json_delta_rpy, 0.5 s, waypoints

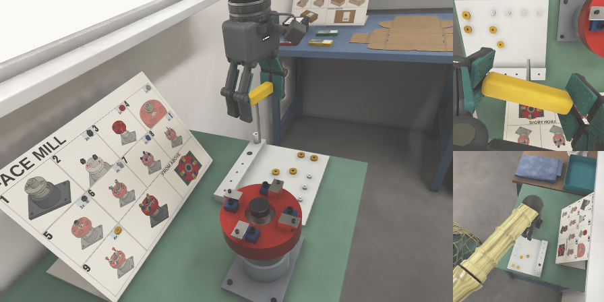R 774 -31 261, 1 -1 -100, 47 88 0, 82. Base. Camera 658 434 522, 30 -73 -61, -95 -28 -14

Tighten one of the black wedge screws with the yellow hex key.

{"arm": {"position": {"x": -32.2, "y": 107.5, "z": 30.6}, "rotation": {"roll": 0.3, "pitch": 0.2, "yaw": 43.2}, "grip": 0.65}}
